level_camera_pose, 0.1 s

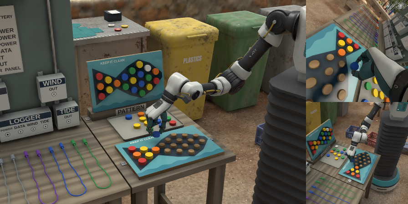R 18 789 1345, -1 100 0, -89 -1 -45, 13, tips 15 28 124, 15 67 125, 6 45 63, -10 41 57, -22 41 51. Base. Camera 850, 0 44 90, 100 -1 0
R505697586499600500411499455013t500500500i500500500m500500500r500500500l500500500 B500500500

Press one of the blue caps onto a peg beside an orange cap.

R509700579499600500411500455000t500508498i501491498m500500501r500502499
